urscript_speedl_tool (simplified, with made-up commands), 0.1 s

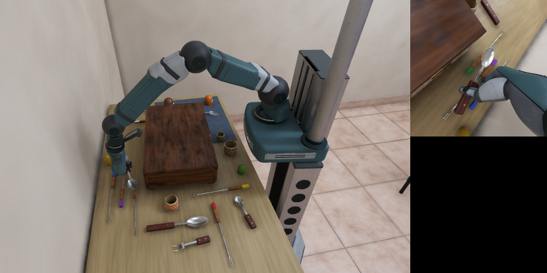R -332 778 756, -23 80 56, 7 59 -81, 0, tips 51 39 121, 20 49 121, 5 40 64. Base. Camera 842, 0 63 78, 100 0 0

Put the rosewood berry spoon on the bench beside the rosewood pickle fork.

speedl(in_tool([0.039, 0.213, -0.151, -0.08, -0.23, -0.17]), a=5)
rq_move(255)
set_thumb([0.000, 0.000, 0.000])
set_index([0.000, 0.000, 0.000])
set_middle([0.000, 0.000, 0.000])
set_base([0.000, 0.000, 0.00])
